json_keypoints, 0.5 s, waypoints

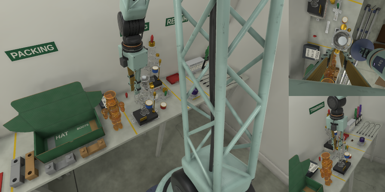R 566 -78 1035, 0 0 -100, -99 -11 0, 25. Camera 49 169 1566, 60 -36 -72, -51 -86 0
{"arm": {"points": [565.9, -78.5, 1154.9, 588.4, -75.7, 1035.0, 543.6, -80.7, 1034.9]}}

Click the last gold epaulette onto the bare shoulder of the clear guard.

{"arm": {"points": [565.8, -78.6, 1146.2, 576.8, -77.1, 1026.2, 555.5, -79.5, 1026.1]}}
